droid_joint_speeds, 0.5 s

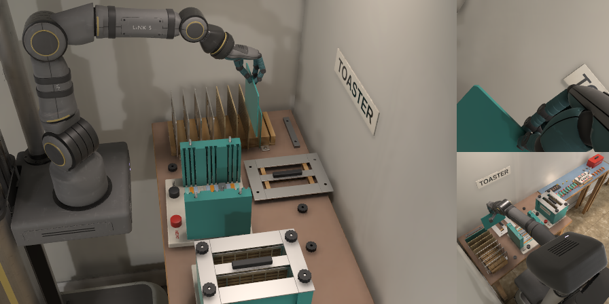R joints 41 -12 46 106 3 33 7, 507 74 285, 20 -1 -98, 98 -1 20, 0, tips 13 36 104, 18 44 105, 3 45 105. Torso joints 531. Base. Camera 268 -1018 1009, 12 75 -65, 99 -16 0

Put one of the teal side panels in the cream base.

[-0.27, -0.33, -1.00, 0.26, 0.58, 0.28, -1.01, 1.00, 0.000, 0.000, 0.000, 0.000, 0.000, 0.000, 0.000, 0.000, 0.000, 0.000, 0.000, 0.000, 0.000]
